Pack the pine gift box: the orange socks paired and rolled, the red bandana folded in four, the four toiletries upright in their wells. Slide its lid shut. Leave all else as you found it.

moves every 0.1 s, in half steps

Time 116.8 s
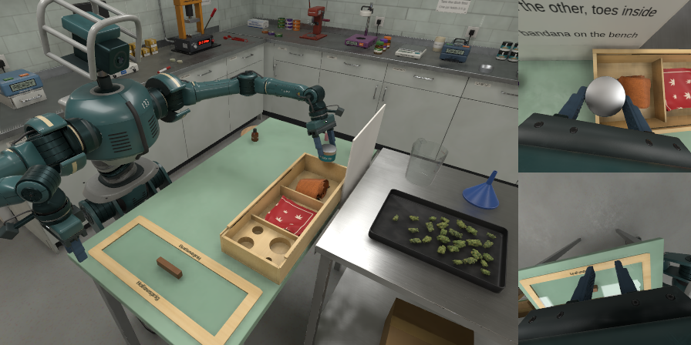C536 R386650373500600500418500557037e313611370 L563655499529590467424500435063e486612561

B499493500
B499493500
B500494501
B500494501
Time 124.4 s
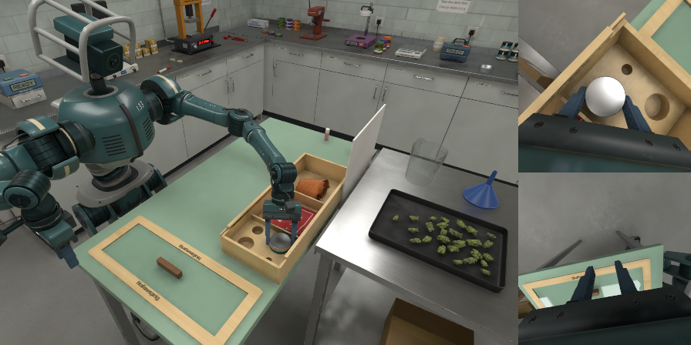C536 R383650369500600500418500557037e310611366 L514680408497590456400500509063e481625498

L500500500500500500507
hold
hold
L500490500
L500472500
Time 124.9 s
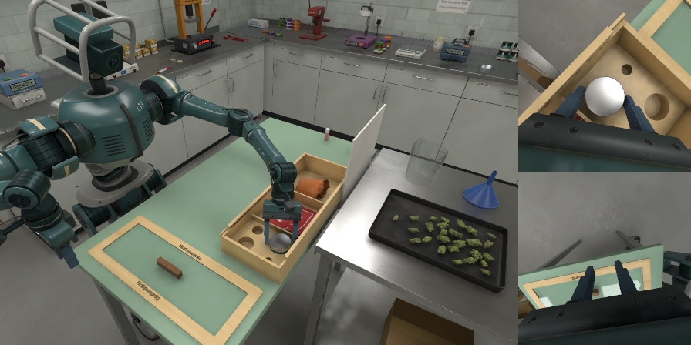C536 R383650369500600500418500557037e310611366 L514679408497590456400500509070e481624499

L502448502
L503428504500498500500
L519428525500488500500
L545450560502470500500
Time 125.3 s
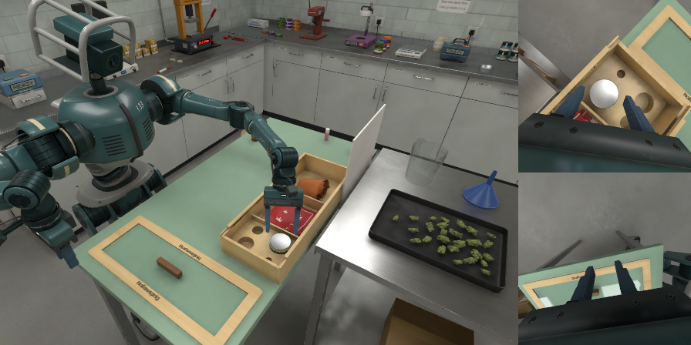C536 R383650369500600500418500557037e310611366 L515665410498590456400501505070e483617502

L565474587502456502500
L574490599500450502500
L574498603500450500500
L575500605500450500500
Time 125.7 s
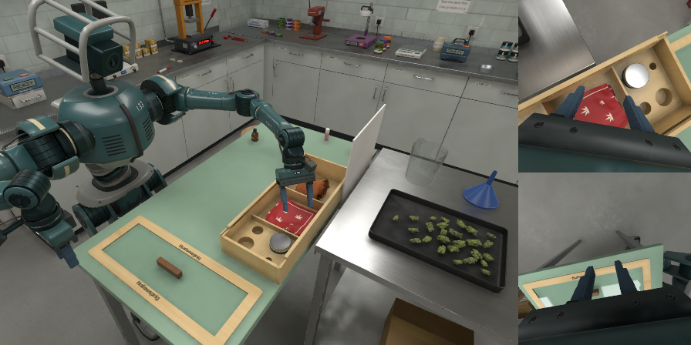C536 R383650369500600500418500557037e310611366 L530662431514590458405500469070e488614520

L577498605500450500500
L577500605500450500500
L575502605500452502500
L575502607500452502500e498490547
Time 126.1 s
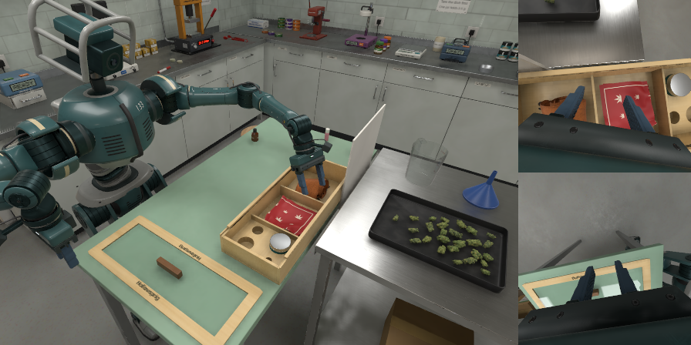C536 R383650369500600500418500557037e310611366 L546662454527590466423499437070e488614535

L575502607500452500500
L575502607502454500500
L570502602502456500500
L564502593500460500500
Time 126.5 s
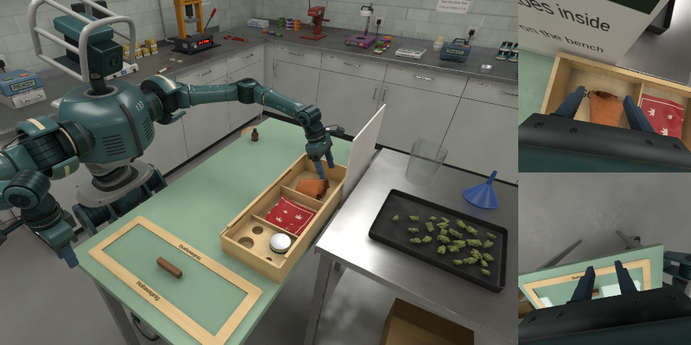C536 R383649369500600500418500557037e310611366 L562662478537590477449499414070e487613542

L550502575500468500500
L536502554502478500500
L521502530502488500500
hold
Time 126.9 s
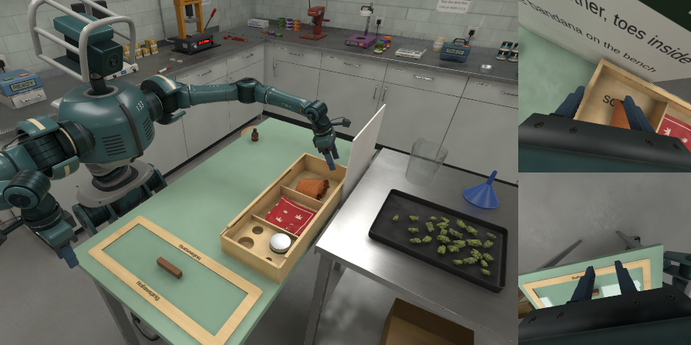C536 R383650369500600500418500557037e310611366 L570663491540590484466499406070e487613543

hold
L500500498500500498500
hold
hold
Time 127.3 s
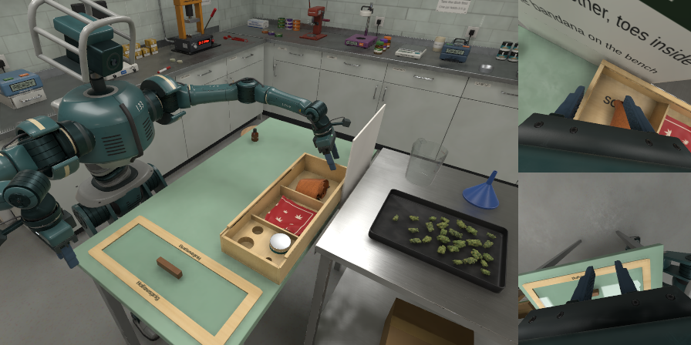C536 R383650369500600500418500557037e310611366 L570663491541590484466499406070e487613544

L500500500 B500501500
B500504500
B500508500
B500513500
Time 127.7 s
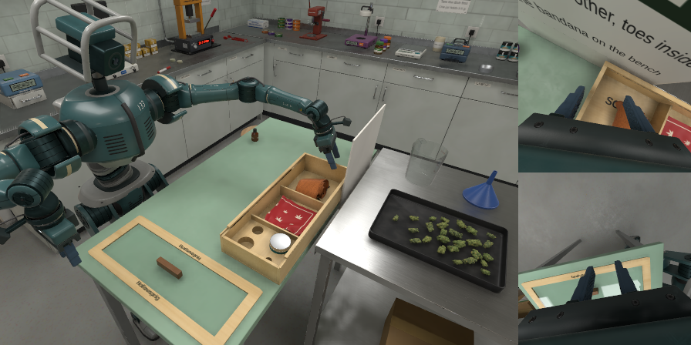C536 R385650371500600500418500557037e311611367 L571663493541590485466499406070e488613545

B500517500
B500521500
B500525500
B500528500
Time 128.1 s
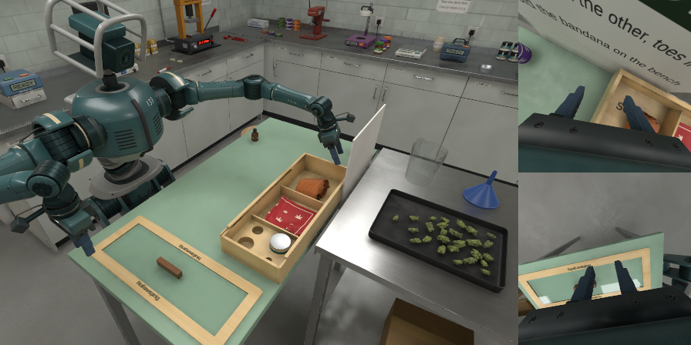C536 R390650379500600500418500557037e316611375 L577663501541590484466499406070e493613552

B500531500
B500533500
B500535500
B500536500
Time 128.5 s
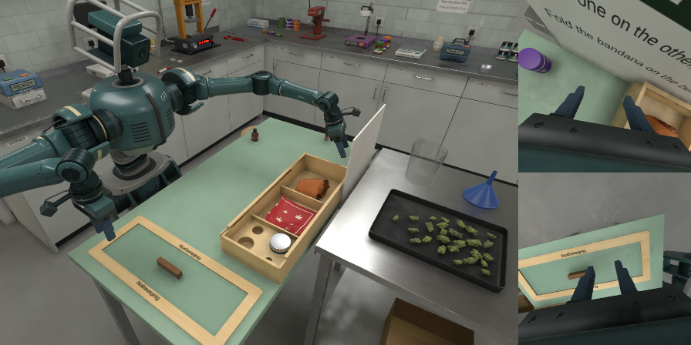C536 R399650391500600500418500557037e325611386 L585663513541590484466499406070e501613564

B499537500
B499538500
B500538500
B500537500
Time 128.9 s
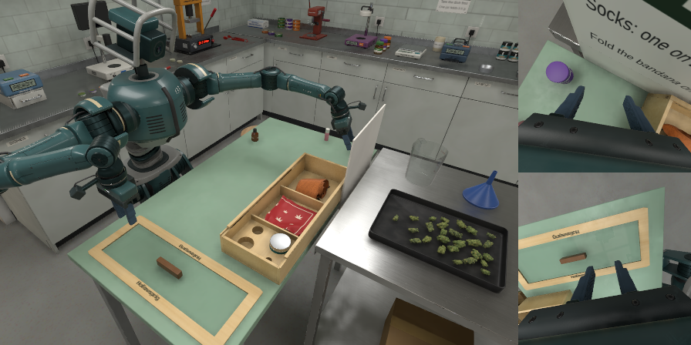C536 R408649405500600500418500557037e334611400 L594663527541590484466499406070e510613578

B500535500
B500533500
B500531500
B500529500
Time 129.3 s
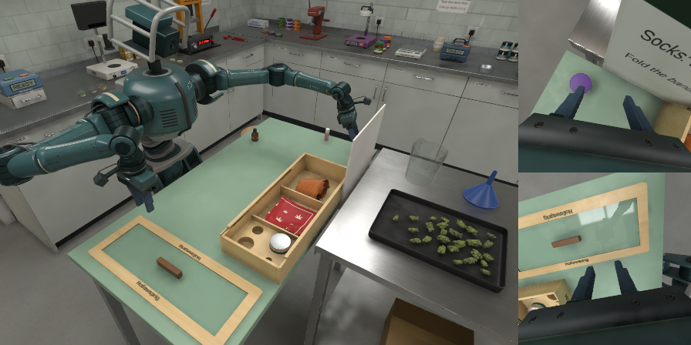C536 R416649417500600500418500557037e342611412 L603663538541590484466499406070e519613590

B500526500
B500523500
B500519500
B500515500
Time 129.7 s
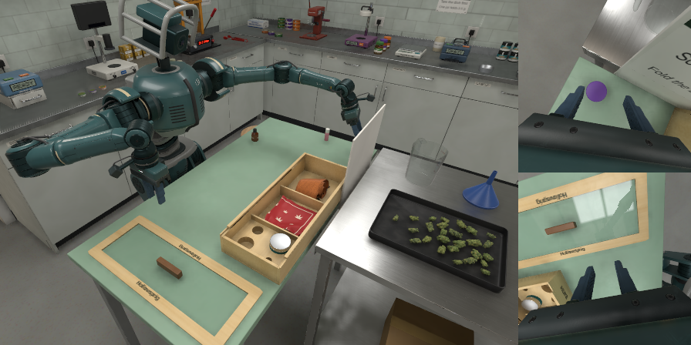C536 R422649425500600499418500557037e348611421 L608663546541590484466499406070e524613598

B500511500
B500506500
hold
hold
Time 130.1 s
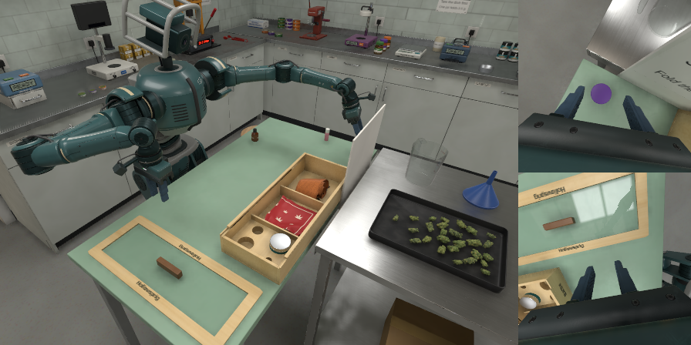C536 R423649427500600500418500557037e350611423 L609663548541590484466499406070e526613601

hold
hold
L503516504500500500504
L503530505
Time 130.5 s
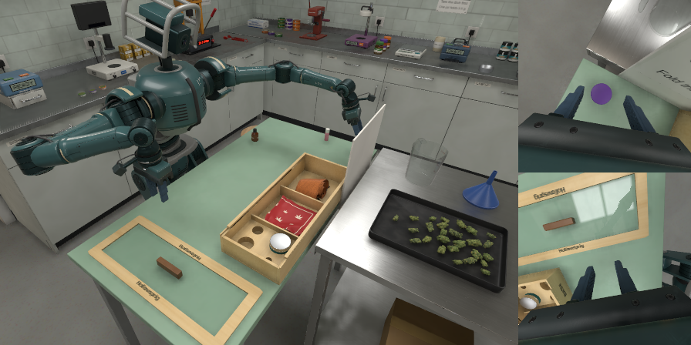C536 R423650426500600500418500557037e350611423 L609665548541590485466499406074e526613601

L503542505
L503548504
L500552500
L500548498
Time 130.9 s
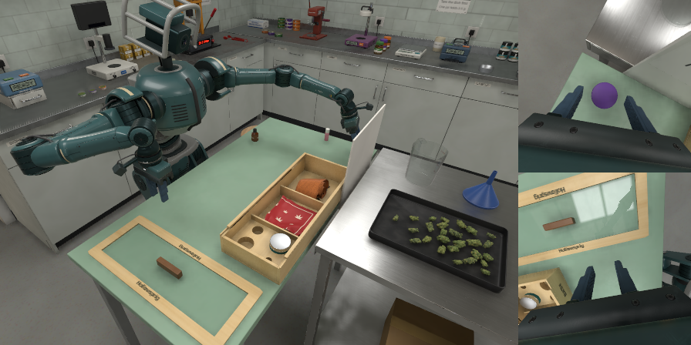C536 R423650426500600500418500557037e350611423 L610675549541590484466499406074e526618600

L500542500
L500534500
L500520500
hold
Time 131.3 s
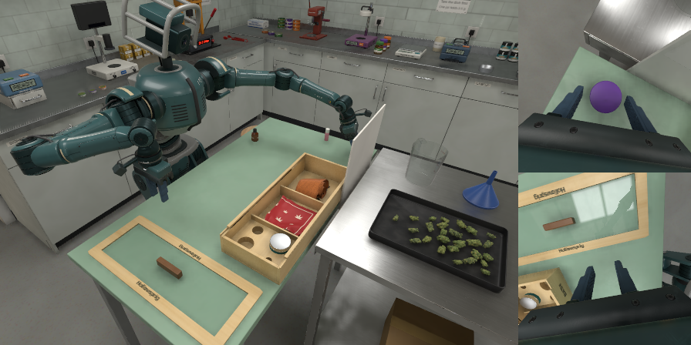C536 R423650426500600500418500557037e350611423 L610682549541590484466499406074e526621599

hold
hold
L500498500500500500466
hold
hold
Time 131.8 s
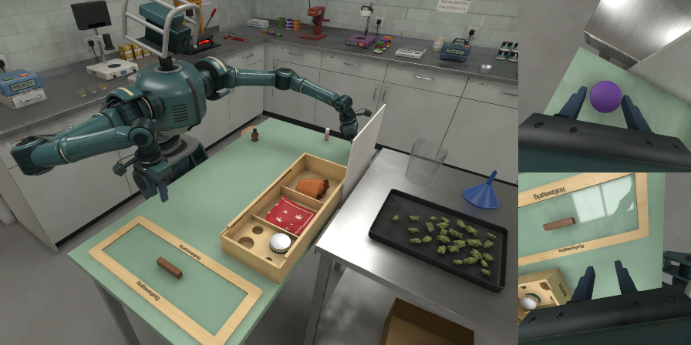C536 R423650426500600500418500557037e350611423 L610681549541590485466499406058e526621599

hold
hold
hold
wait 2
L500484500
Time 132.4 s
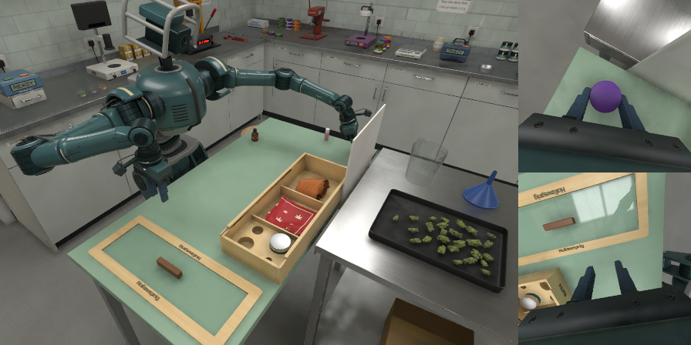C536 R423650426500600500418500557037e350611423 L610681549541590485466499406049e526621599

L500464500
L500438500
L500424500
L500418500
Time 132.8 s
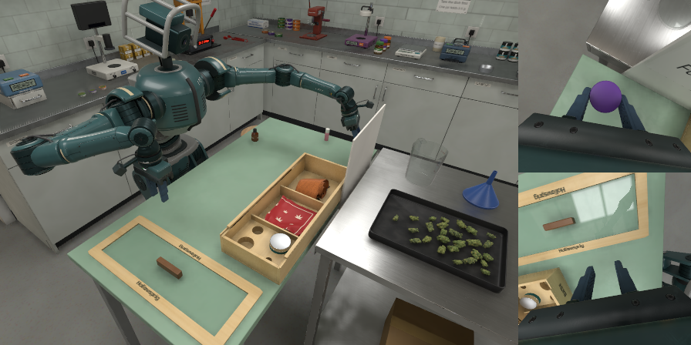C536 R423649426500600500418500557037e350611423 L610669549541590484466499406049e526616601

L500422500
L500436500
L502456500
L502478500
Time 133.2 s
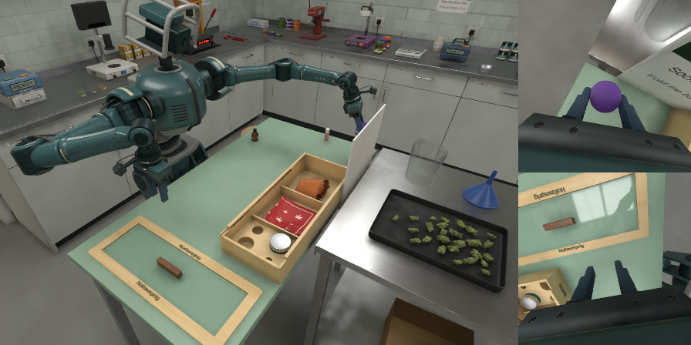C536 R423650426500600500418500557037e350611423 L610656549541590484466499406049e526611601

hold
hold
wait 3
L500502498
hold
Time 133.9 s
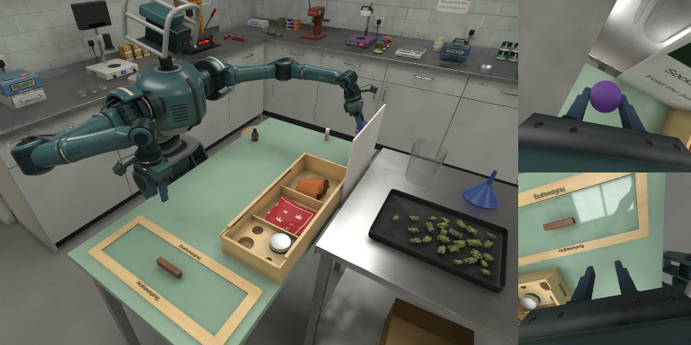C536 R423649426500600500418500557037e350611423 L610655549541590484466499406049e526611600

hold
hold
B500498500
B500495500
B500490500
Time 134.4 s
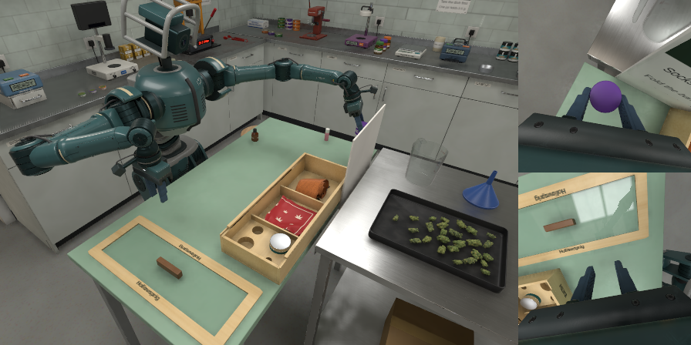C536 R422649425500600499418500557037e349611422 L609655548541590484466499406049e526611600

L498498500 B500484499
B500479499
B499475499
B499471500
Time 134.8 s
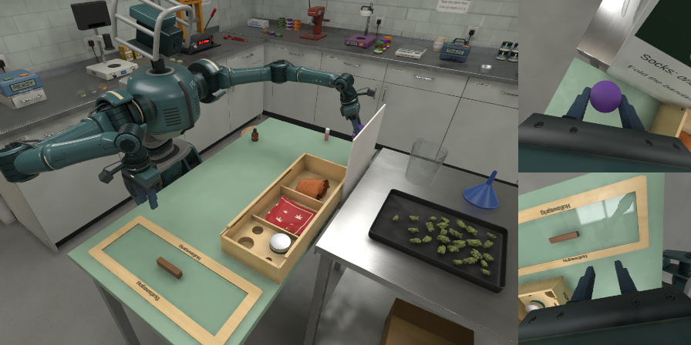C536 R416649418500600500418500557037e344611416 L603655539541590484466499406049e521611593

B500468499
B500465499
B499464499
B499464499
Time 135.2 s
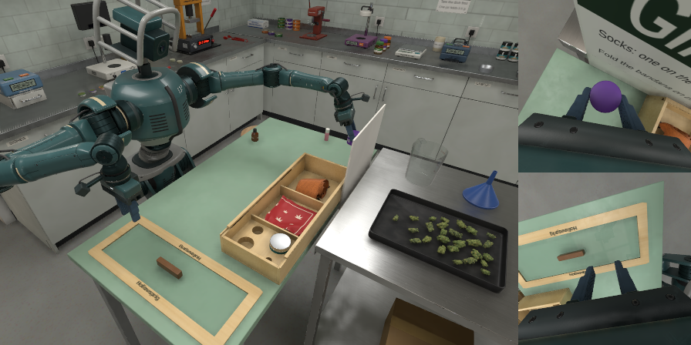C536 R407650405500600500418500558037e335611404 L594655526541590484465499406049e512611580

B500465499
B500466499
B500467499
B499470499
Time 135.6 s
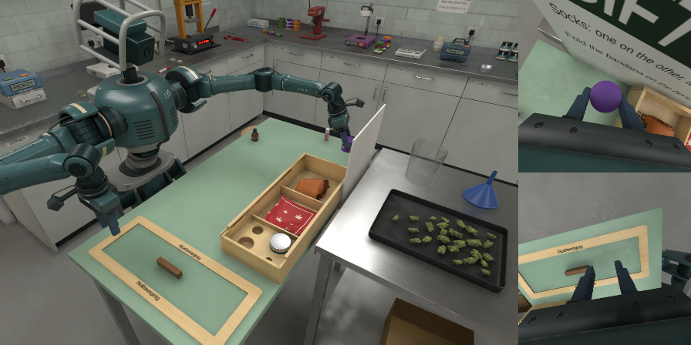C536 R398650393500600500418500558037e326611391 L586655514541590484465499406049e504611568

B499474500
B500478500
B500483499
B500488499
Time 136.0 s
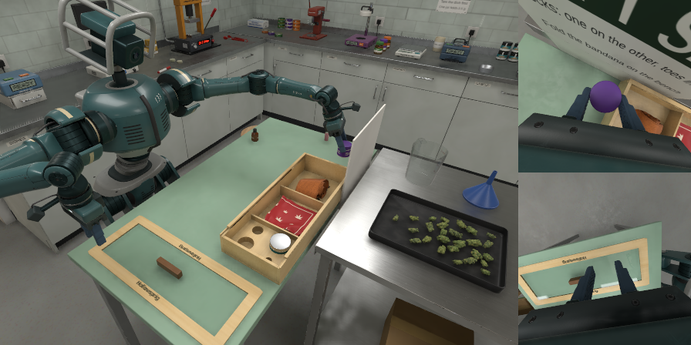C536 R392650385500600500419500558037e320611383 L581655506541590484465499406049e498611559

B500493500
hold
hold
hold
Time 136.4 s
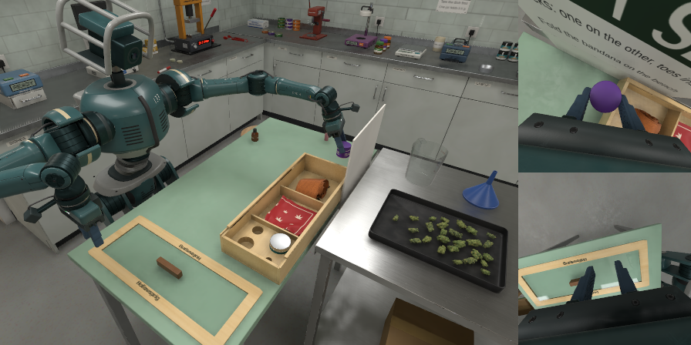C536 R392649385500600500419500558037e319611382 L580655505541590484465499406049e497611558

hold
hold
L487500486500508500500
L469500470500520500500
L448500447500532500500
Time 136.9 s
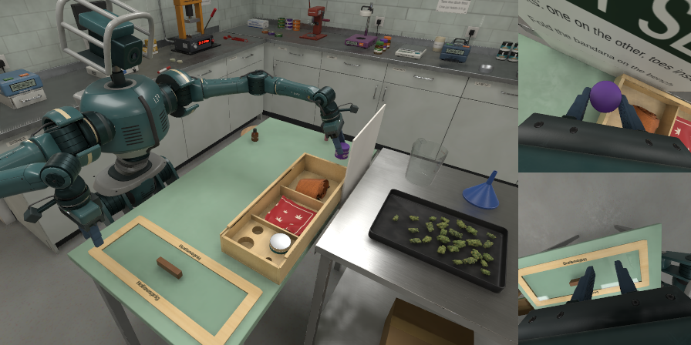C536 R392650385500600500419500558037e319611382 L577655502540590481458499409049e497611559

L433500430500542500500
L422500420500550500500
L417500415500552500500
L415500413498552500500
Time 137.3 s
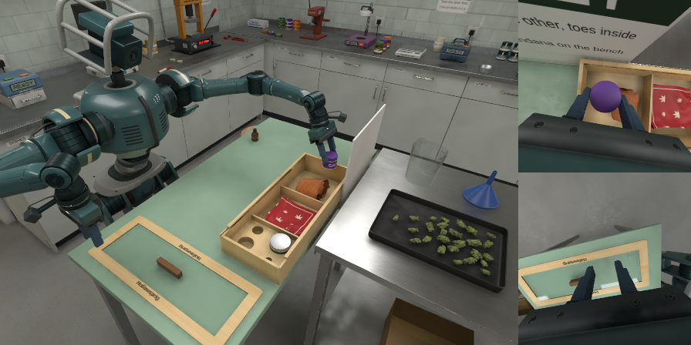C536 R392649385500600500419500558037e319611382 L561655485531590469430500429049e496612560

L413500414498552500500
L413500414500552500500
L413500414500552502500e504496460
L415500415500550502500
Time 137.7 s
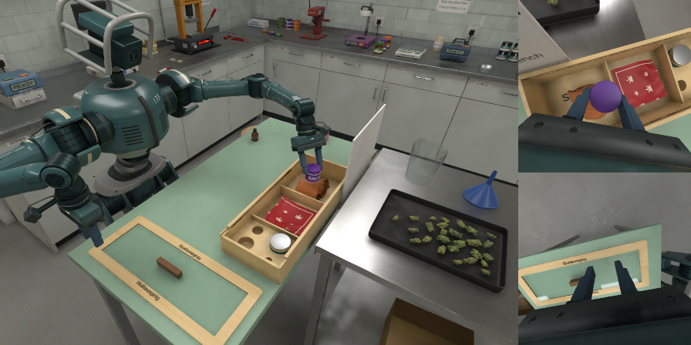C536 R392650385500600500419500558037e319611382 L543656466517590459408500462049e497612554

L416500417500548500500
L414500418498546500500
L414500418498546500500
L414500418500544500500
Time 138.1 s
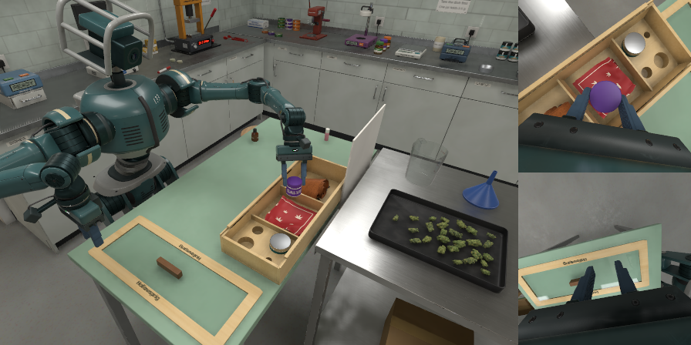C536 R392649385500600500419500558037e319611382 L524656447501590456400500497049e498613542

L414500418500542500500
L414500420498542500500
L416500419498542498500
L416500419500542498500
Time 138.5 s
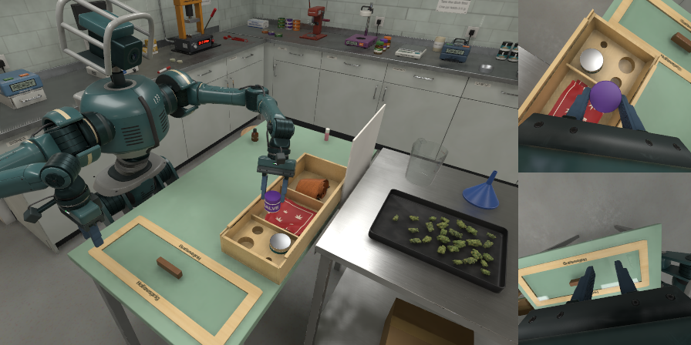C536 R392649385500600499419500558037e319611382 L506656429488589457404501529049e495614525

L417502423500540500500
L427514431500534500500
L442530445500528500500
L462542463498518500500
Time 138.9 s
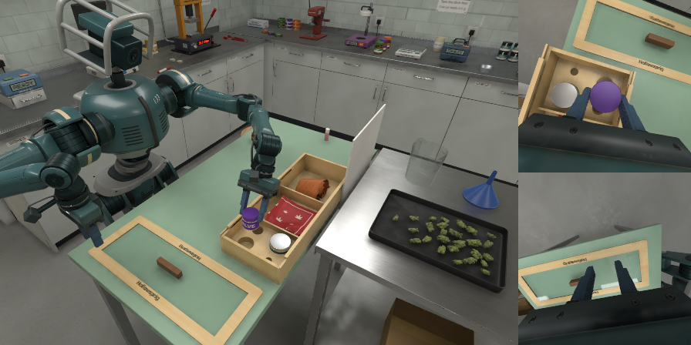C536 R392650385500600500419500558037e319611382 L490659413477590463415500553049e488616507

L477550478498510500500
L490548492
L498538498
L500520500
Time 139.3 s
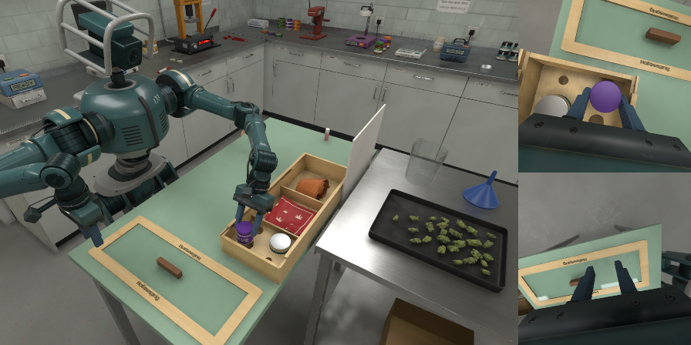C536 R392650385500600500419500558037e319611382 L487669410475590463418501557049e486622504

hold
hold
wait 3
L502498502
hold
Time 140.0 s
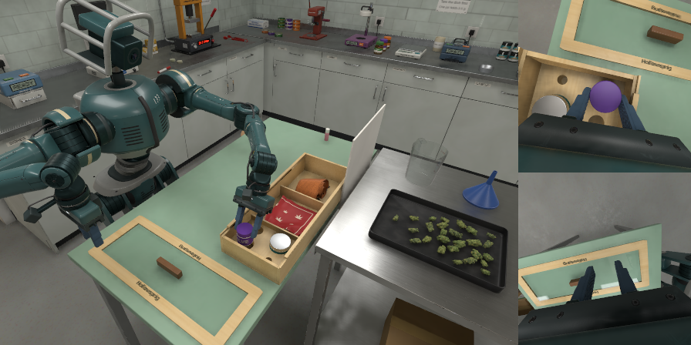C536 R392650385500600500419500558037e319611382 L488670411475590463418501557049e487622504

hold
hold
L500506500
L498514500
L498518498
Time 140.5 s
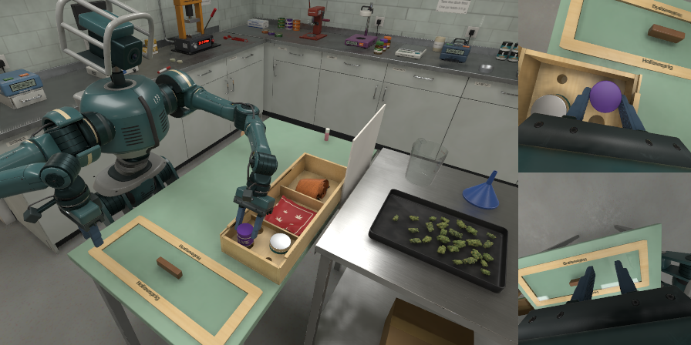C536 R392650385500600500419500558037e319611382 L488672411475590463418501557049e486623505

L500516498
L500520500
L500524502
L500524500
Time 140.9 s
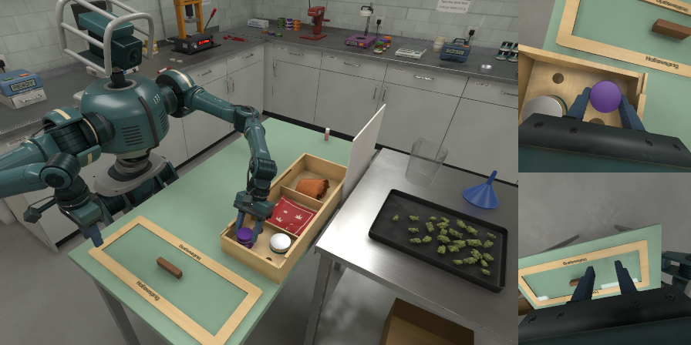C536 R392650385500600500419500558037e319611382 L487676411475590463418501557049e486625504

L500520500
L500516500
L500512500
hold
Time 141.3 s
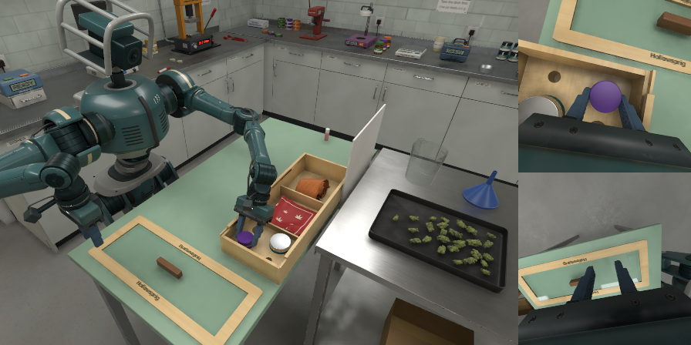C536 R392649385500600500419500558037e319611382 L488680410475590463418501557049e486627504

hold
L500502500500500500510
L500502500500500500507
hold
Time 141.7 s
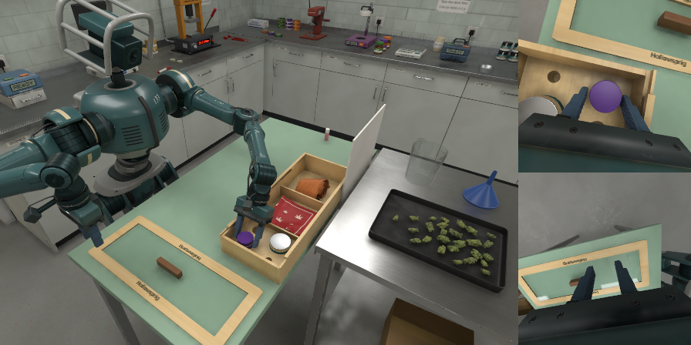C536 R392650385500600500419500558037e319611382 L488680410475590463418501557056e486627504

hold
L500496500
L500482500
L500464500
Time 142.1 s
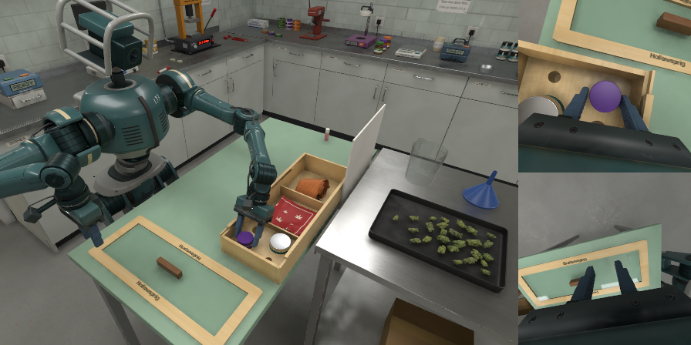C536 R392650385500600500419500558037e319611382 L488679410475590463418501557056e486626504

L500440502
L500426510
L503438544502496500500
L507458582504492499500e544472587
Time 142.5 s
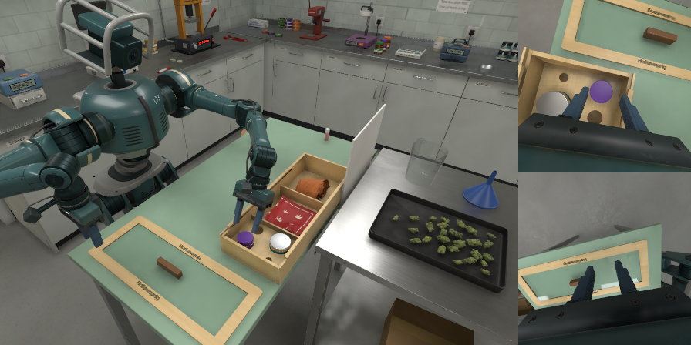C536 R392650385500600500419500558037e319611382 L487665414476590463417501556056e489620509

L508478607504490499500e547476609
L508494619504488499500e540488614
L507502623506488499500
L507502623506488499500
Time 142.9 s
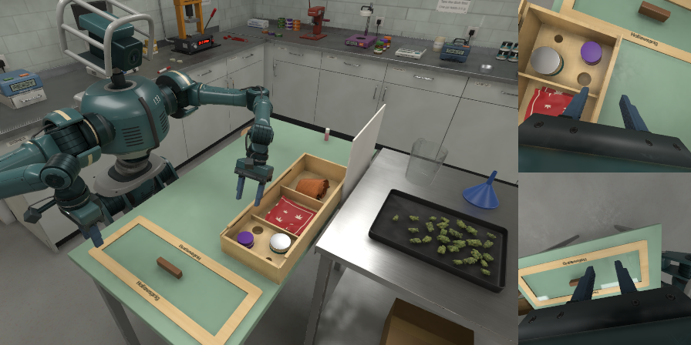C536 R392650385500600500419500558037e319612382 L489662439481591464412501548056e497616534

L507498621504490499500
L507500623504490499500
L509500623506490499500
L509500623506488499500
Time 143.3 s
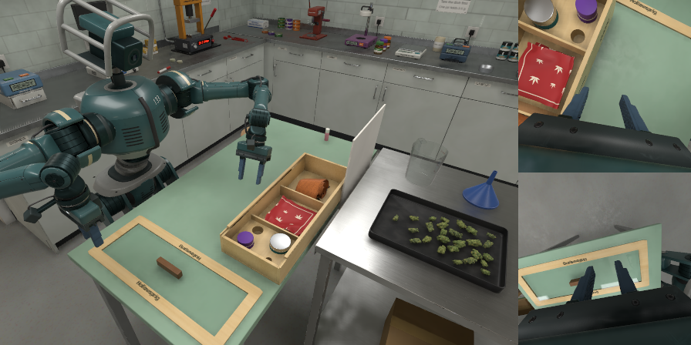C536 R392649385500600500419500558037e319612382 L490662466485592465409501541056e496616560

L507500621506488499500
L507502621506490501500e458492613
L507502623504490501500
L507502623504490499500
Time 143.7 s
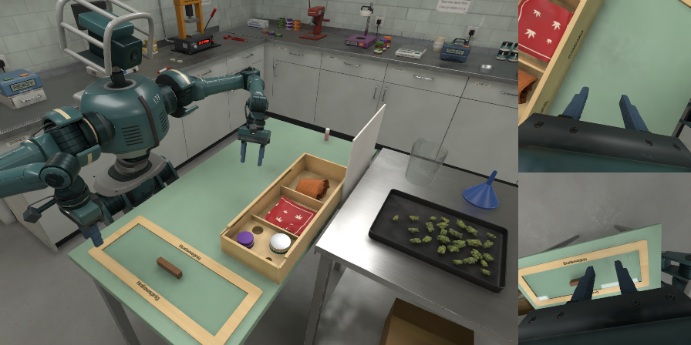C536 R392649385500600500419500558037e319611382 L491662492489593466406501533056e487615585

L507502623506490499500
L509500621506490501500
L509500621504490501500
L507500623504492499500
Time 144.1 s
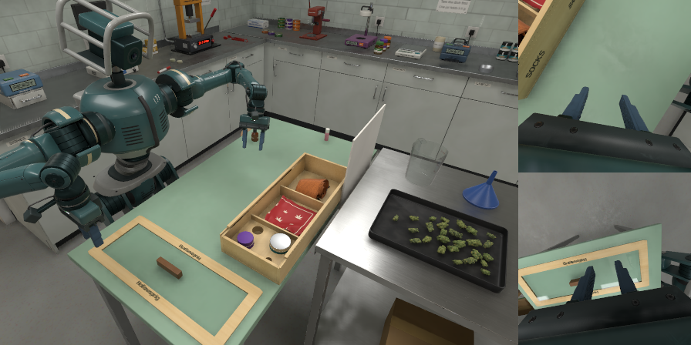C536 R392650385500600500419500558037e319611382 L492662518492594468403501525056e468615606

L507500623506492499500
L507500621506490499500
L509500621504490501500e405504544
L509500621504492501500e411506535
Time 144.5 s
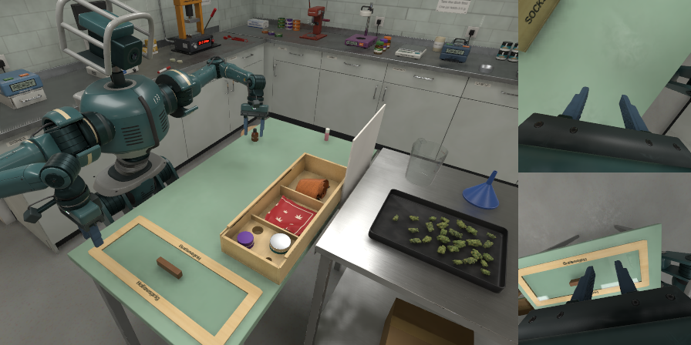C536 R392650385500600500419500558037e319611382 L493662545495595471402500519056e446614618

L509500621504492499500e417504525
L508502619504490499500e426498517
L506514607504490499500e441502512
L506524587506492499500e457502507
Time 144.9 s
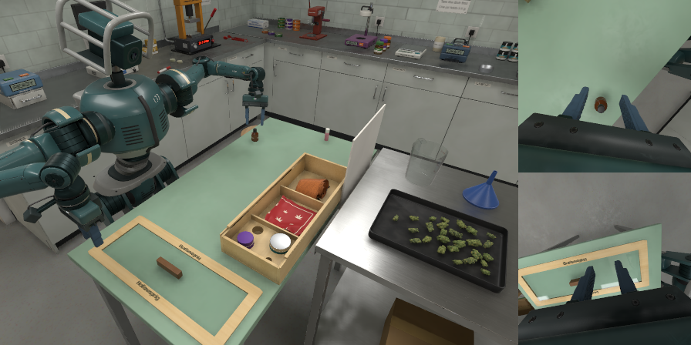C536 R392649385500600500419500558037e319611382 L494663571497596472401500512056e429615622

L504530560504494499500
L503528534504496499500
L501518514
hold
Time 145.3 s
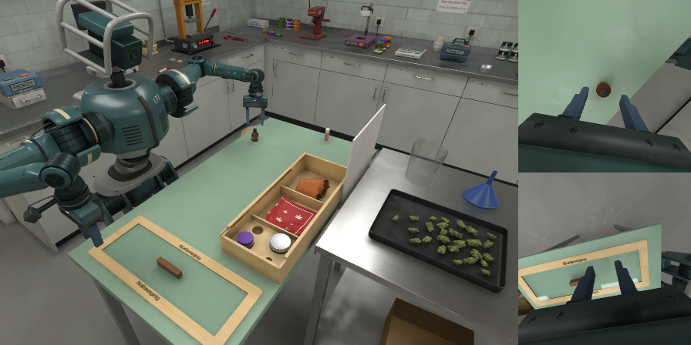C536 R392649385500600500419500558037e319611382 L494668579498597474400501509056e425615622

hold
hold
L500516498500498502500
L500532498
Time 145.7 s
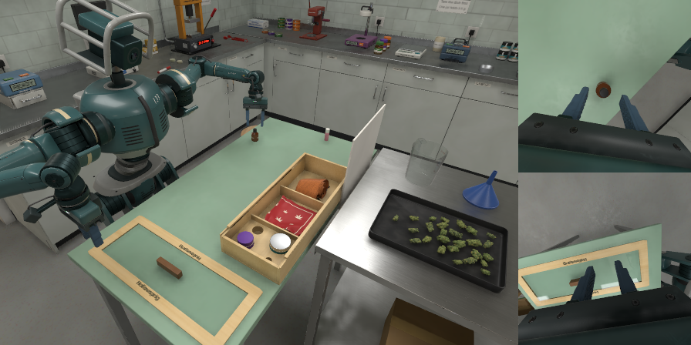C536 R392650385500600500419500558037e319611382 L494671579498597475400500508056e426614622

L502538498
L500534498
L500520500
L500506500
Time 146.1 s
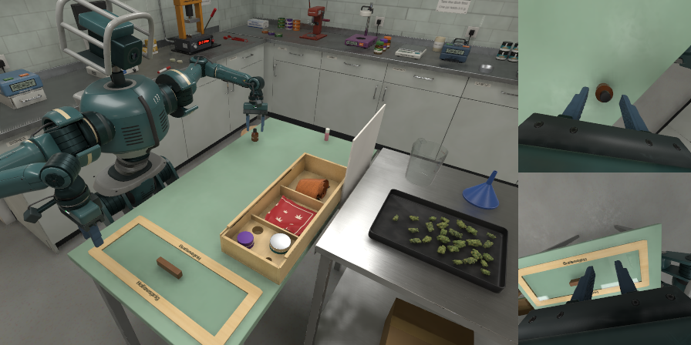C536 R392649385500600500419500558037e319611382 L494677579498597475400500508056e427614622

hold
hold
L500500500498500500460
L500500500498500500460
L500500500500500500460
